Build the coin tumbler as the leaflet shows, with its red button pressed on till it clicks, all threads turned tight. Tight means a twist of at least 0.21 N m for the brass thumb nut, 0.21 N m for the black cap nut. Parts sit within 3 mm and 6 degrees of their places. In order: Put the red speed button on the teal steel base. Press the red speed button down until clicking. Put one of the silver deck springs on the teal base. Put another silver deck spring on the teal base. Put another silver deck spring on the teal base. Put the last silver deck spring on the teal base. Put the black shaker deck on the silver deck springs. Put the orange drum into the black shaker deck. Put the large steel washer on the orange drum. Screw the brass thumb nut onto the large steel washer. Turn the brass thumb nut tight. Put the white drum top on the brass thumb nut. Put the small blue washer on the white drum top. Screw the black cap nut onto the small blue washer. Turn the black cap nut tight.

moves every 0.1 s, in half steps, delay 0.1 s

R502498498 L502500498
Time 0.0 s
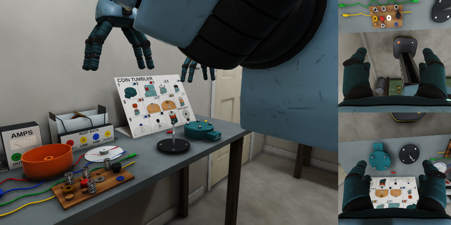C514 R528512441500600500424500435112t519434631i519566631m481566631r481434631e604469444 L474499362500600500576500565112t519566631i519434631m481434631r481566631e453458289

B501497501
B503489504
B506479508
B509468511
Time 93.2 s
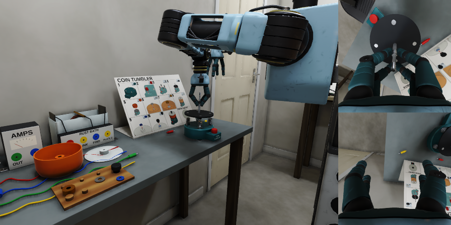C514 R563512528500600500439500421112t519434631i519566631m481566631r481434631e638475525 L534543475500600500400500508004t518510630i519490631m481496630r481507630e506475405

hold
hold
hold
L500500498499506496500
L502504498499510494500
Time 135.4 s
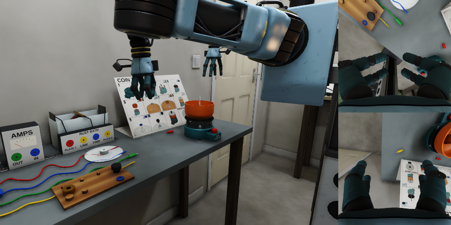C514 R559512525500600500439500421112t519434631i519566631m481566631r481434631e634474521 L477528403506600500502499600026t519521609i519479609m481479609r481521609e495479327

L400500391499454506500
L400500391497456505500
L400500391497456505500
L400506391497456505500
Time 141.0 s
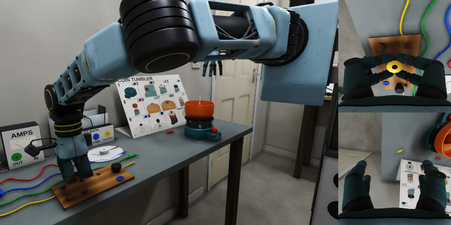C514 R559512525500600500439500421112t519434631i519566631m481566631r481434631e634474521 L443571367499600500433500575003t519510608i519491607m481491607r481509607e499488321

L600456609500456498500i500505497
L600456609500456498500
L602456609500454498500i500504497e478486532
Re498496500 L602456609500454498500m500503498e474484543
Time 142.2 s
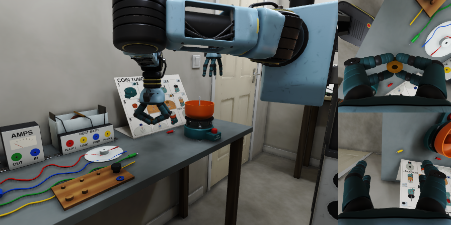C514 R559512525500600500439500421112t519434631i519566631m481566631r481434631e634474521 L490550420499600499400499508003t519510607i519491607m481491607r481509607e487481347

L603458607500456498500
L600458609500456498500e503474630
L602456609502456498500
L603456607502454498500
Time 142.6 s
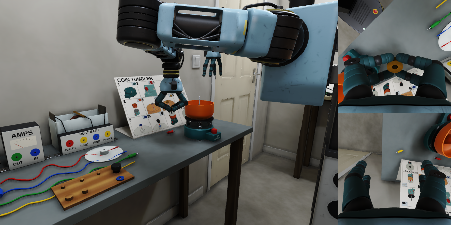C514 R559512525500600500439500421112t519434631i519566631m481566631r481434631e634474521 L505543438499600499401499483003t519510607i519491607m481491607r481509607e487477368

L603456607502454498500
L601458607502454498500
L599458607502456498500
L594462601502458498500
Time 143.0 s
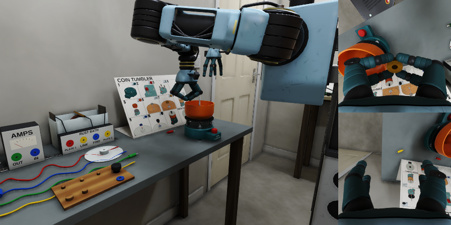C514 R559512525500600500439500421112t519434631i519566631m481566631r481434631e634474521 L521536456499600499409499459003t519510607i519491607m481491607r481509607e493473389

L578478581502466498500
L559494558502476498500
L534504532502486498500
hold
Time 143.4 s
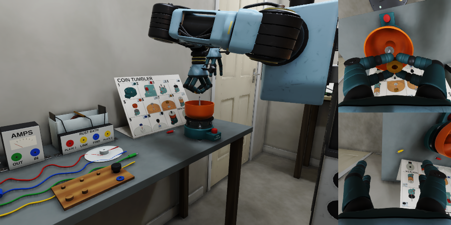C514 R560512525500600500439500421112t519434631i519566631m481566631r481434631e634474521 L533533469499600499418499443003t519510607i519491607m481491607r481509607e501473401

hold
L502498498
hold
hold
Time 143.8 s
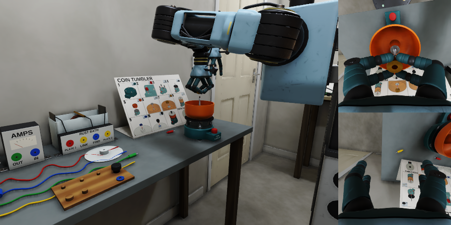C514 R559512525500600500439500421112t519434631i519566631m481566631r481434631e634474521 L534534471500600500419500441003t519510607i519491607m481491607r481509607e501473402

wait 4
L499500496
hold
L499500494
hold
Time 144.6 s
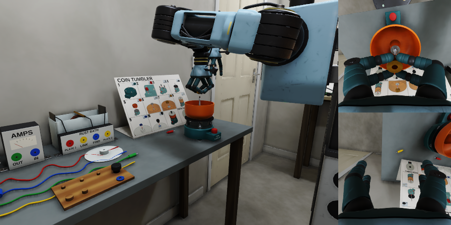C514 R559512525500600500439500421112t519434631i519566631m481566631r481434631e634474521 L534534470500600500419500441003t519510607i519491607m481491607r481509607e501473401

L499498496
hold
hold
L500504498
L500508498
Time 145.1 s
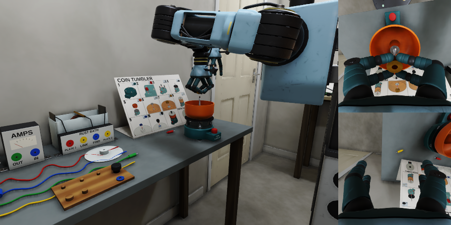C514 R559512525500600500439500421112t519434631i519566631m481566631r481434631e634474521 L534534470500600500419500441003t519510607i519491607m481491607r481509607e501473401

L501516496
L501522496
L501530496
L500536498t500499499i500501500m500500501r500498499
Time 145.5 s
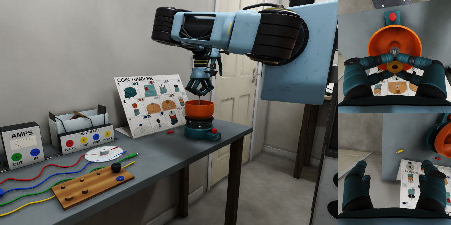C514 R559512525500600500439500421112t519434631i519566631m481566631r481434631e634474521 L534537470500600500419500441003t519510607i519491607m481491607r481509607e501474402

L500542498
L500544498m500501500
L501540496i500503498r500498498
L499534496m500502498
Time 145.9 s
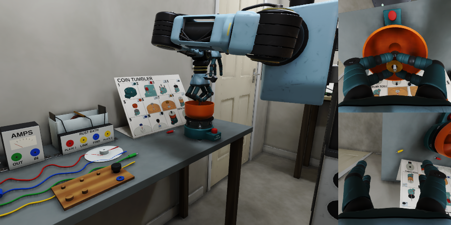C514 R559512525500600500439500421112t519434631i519566631m481566631r481434631e634474521 L534544470500600500419500441004t519510608i519490608m481490608r481509607e501478402

L501522496
hold
Lm500502499
Lt500498498m500502499
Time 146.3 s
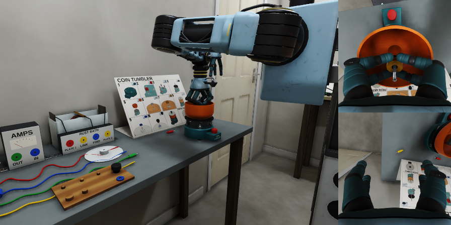C514 R559512525500600500439500421112t519434631i519566631m481566631r481434631e634474521 L534547470500600500419500441004t519510607i519490607m481491607r481509607e501479402

Li500503498r500497498
Lm500503499
L499500496500524500500i500504498
L499500496500568500500t500497499
L499500496500610500500
L499500496500634500500i500504497m500503498r500496498
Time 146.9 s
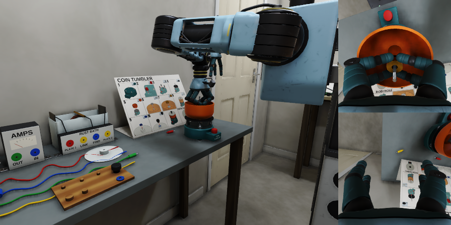C514 R560512525500600500439500421112t519434631i519566631m481566631r481434631e634474521 L534547470500600500406500467003t519510607i519490607m481491607r481509607e500479402

L499500496500644500500t500497498i500505496m500504497r500496497
L499500496500646500500
L499500496500648500500
L501500496500648500500i500505497m500503498r500496498
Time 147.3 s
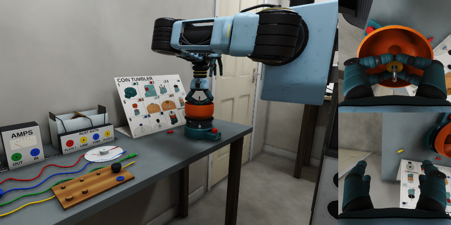C514 R559512525500600500439500421112t519434631i519566631m481566631r481434631e634474521 L534547470500600500411500546002t519509607i519491607m481491607r481509606e500481402

L501500496502648500500r500497498
L500500498502648500500t500498499m500503499
L500500498502648500500
L500500498500648500500
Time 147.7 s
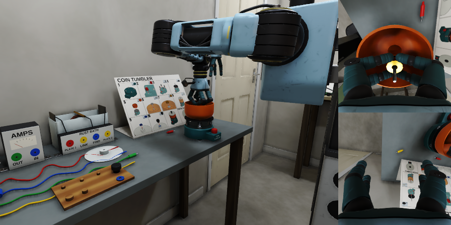C514 R559512525500600500439500421112t519434631i519566631m481566631r481434631e634474521 L534547470500600500474500597002t519509607i519491607m481491607r481509606e500482402

L500500498500646500500
L500500498500646500500i500504498
L500500498500648500500t500499499m500502499r500497499
L500500498500648500500
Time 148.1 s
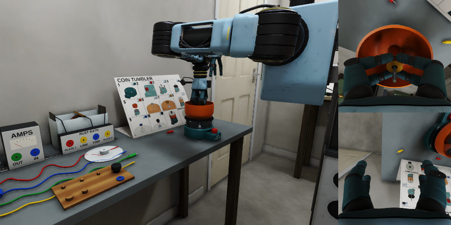C514 R559512525500600500439500421112t519434631i519566631m481566631r481434631e634474521 L534547470500600500553500585003t519509607i519491607m481491607r481509606e500483402

L500500498500648500500
L500500498500648500500
L500500498500648500500t500498499i500504497m500503498r500497498
L500500498500648498500
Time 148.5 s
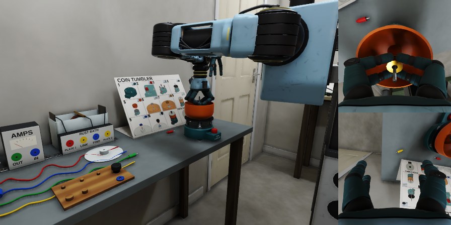C514 R559512525500600500439500421112t519434631i519566631m481566631r481434631e634474521 L534547470499600500598501517003t519510607i519491607m481491607r481509607e500484402

L500500498500648498500e502498502
L501500496500646500500
L501500496500646500500
L501500496500648500500
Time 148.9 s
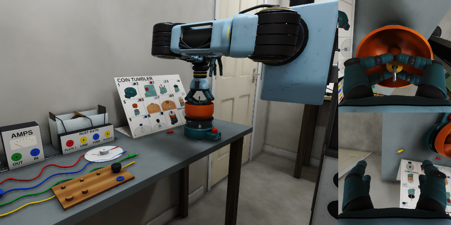C514 R559512525500600500439500421112t519434631i519566631m481566631r481434631e634474521 L534547470500600500579500439003t519510607i519491607m481491607r481509607e500483402

L501500496500648500500
L501500496500648500500
L501500496500636500500
L501500496500616500500
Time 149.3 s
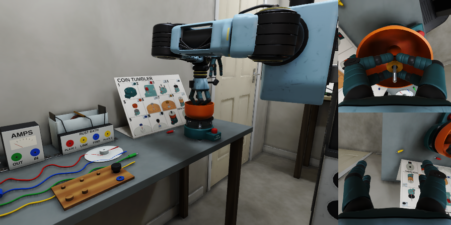C514 R559512525500600500439500421112t519434631i519566631m481566631r481434631e634474521 L534547470500600500510500400003t519510607i519491607m481491607r481509607e500484402

L500500498500584500500
L500500498500550500500
hold
Lt500499500i500502499m500500499r500499500
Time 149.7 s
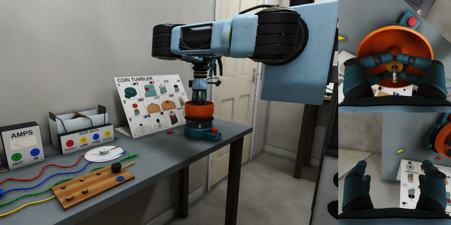C514 R559512525500600500439500421112t519434631i519566631m481566631r481434631e634474521 L534547470500600500473500404003t519510607i519491607m481491607r481509607e500484402

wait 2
Lt500499500i500502499m500501500r500499499
L501498496t500500499i500501500m500501500
L501496496500498500500t500501500i500499500m500499500r500501500
L501494496500490500500t500503500i500497500m500497500r500503500
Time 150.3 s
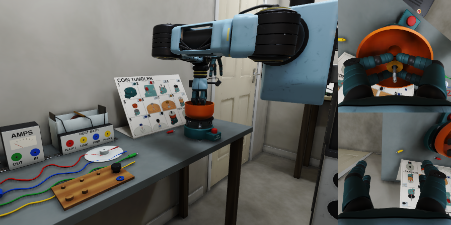C514 R559512525500600500439500421112t519434631i519566631m481566631r481434631e634474521 L534547470500600500472500404004t519510608i519490608m481490608r481510607e500484402

L501494496500452500500t500505500i500495500m500495500r500505500
L501496496500408500500t500508500i500492500m500492500r500508501
L498498498500374500500t500506501i500493501m500492501
L498498498502358500500i500496501m500495501
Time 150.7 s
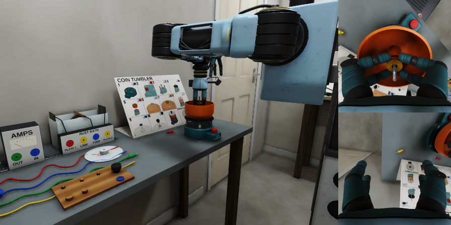C514 R559512525500600500439500421112t519434631i519566631m481566631r481434631e634474521 L534547470500600499502499400016t519516608i519484608m481485608r481515608e500484402

L498498498502352500500m500498501r500502501
L501498496502350500500
L501500496500350500500
L501500496500352500500
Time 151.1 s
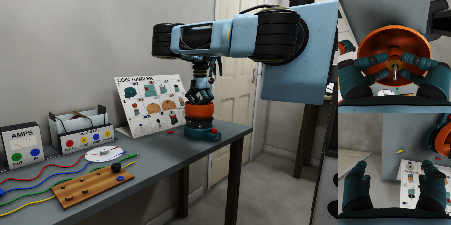C514 R559512525500600500439500421112t519434631i519566631m481566631r481434631e634474521 L534547470500600500575500434021t519519609i519482609m481481609r481518609e500484402

L500500498500352500500e503490503
L500498498500350500500
L500498498500350500500
L501498496500350500500
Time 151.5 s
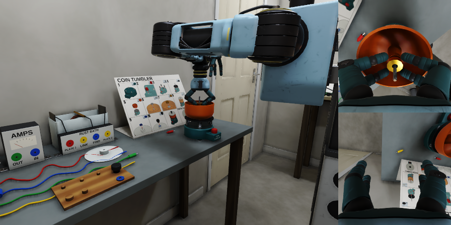C514 R559512525500600500439500421112t519434631i519566631m481566631r481434631e634474521 L534547470500600500599500512021t519519609i519482609m481481609r481519609e500482402

L501500496500350500500
L500498498502350500500
L500498498500350500500
L500498498500350500500
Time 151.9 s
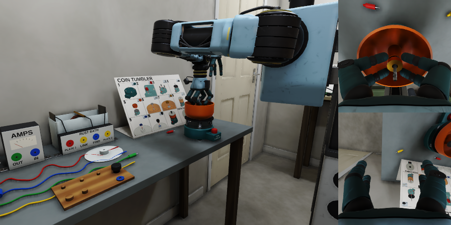C514 R559512525500600500439500421112t519434631i519566631m481566631r481434631e634474521 L534547470500600500557500582021t519519609i519482609m481481609r481519609e500481402

L500500498500350500500
L501500496500350500500
L501500496500350500500
L501498496500350500500
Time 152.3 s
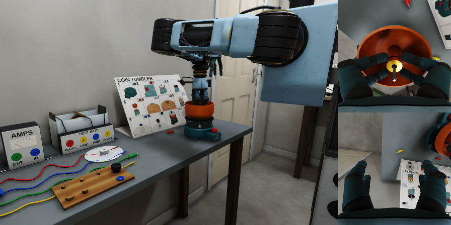C514 R559512525500600500439500421112t519434631i519566631m481566631r481434631e634474521 L534547470500600500476500597021t519519609i519482609m481481609r481519609e500481402

L501498496500350500500
L500498498500350500500
L500498498500350500500
L500500498500350500500
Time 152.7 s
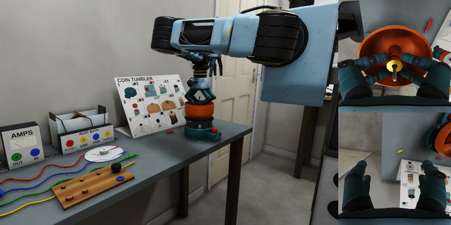C514 R559512525500600500439500421112t519434631i519566631m481566631r481434631e634474521 L534547470500600500412500547021t519519609i519482609m481481609r481519609e500479402

L500500498500350500500
L501500496500354500500
L501498496500372500500
L501498496500396498500
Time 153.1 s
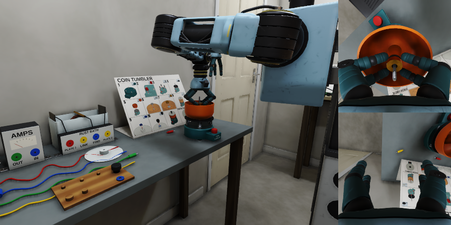C514 R559512525500600500439500421112t519434631i519566631m481566631r481434631e634474521 L534547470499600500406499466021t519519609i519482609m481481609r481519609e501478402

L500498498500434498500
L498498498500466500500
hold
L501500496500496500500
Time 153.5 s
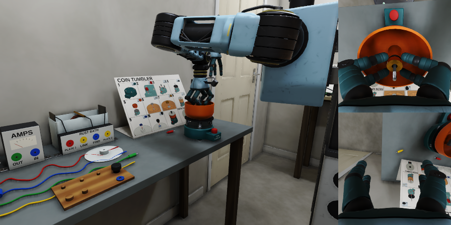C514 R559512525500600500439500421112t519434631i519566631m481566631r481434631e634474521 L534547470500600500425500434021t519519609i519482609m481481609r481519609e501478402

L501500496
hold
hold
L500498498t500495500i500505500m500505500r500495500
hold
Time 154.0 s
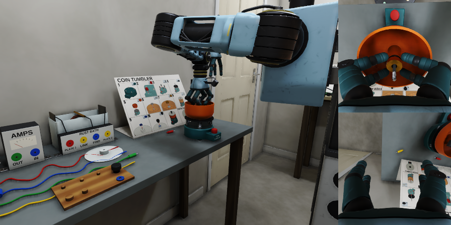C514 R559512525500600500439500421112t519434631i519566631m481566631r481434631e634474521 L534547470500600500426500433021t519518609i519482609m481481609r481519609e501478402

Lt500495500i500505500
Lt500495500i500505500m500505500r500495500
L501498496500502500500t500499500i500501500m500501500r500499500
L501500496500510500500t500496497i500506496m500506496r500494496
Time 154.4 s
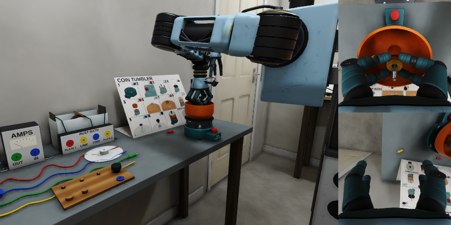C514 R559512525500600500439500421112t519434631i519566631m481566631r481434631e634474521 L534547470500600500425500433009t519512609i519487609m481487609r481513609e501478402

L500500498500548500500t500493494i500511491m500511491r500489491
L500500498500590500500t500495496i500508494m500508494r500492494
L500500498502626500500t500498499i500504498m500505497r500497498
L501498496502642500500r500498499
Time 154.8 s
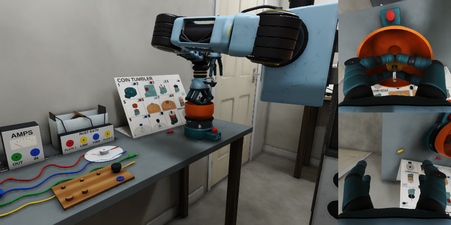C514 R559512525500600500439500421112t519434631i519566631m481566631r481434631e634474521 L534547470500600500409500459000t519508606i519492606m481493605r481508605e501479402

L501500496500648500500t500499500i500503498r500497498
L501500496500650500500t500499499m500503498
L500500498500650500500
L498498498502650500500r500496498e498504500
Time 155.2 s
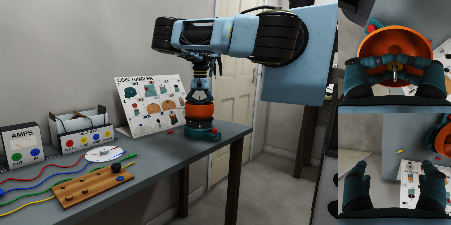C514 R559512525500600500439500421112t519434631i519566631m481566631r481434631e634474521 L534547470500600500408500539000t519509606i519492606m481492605r481508605e500481402

Re498502502 L500498498502650500500r500497498
L500500498500650500500m500502498
L501500496500650500500
L501500496500650500500m500502499
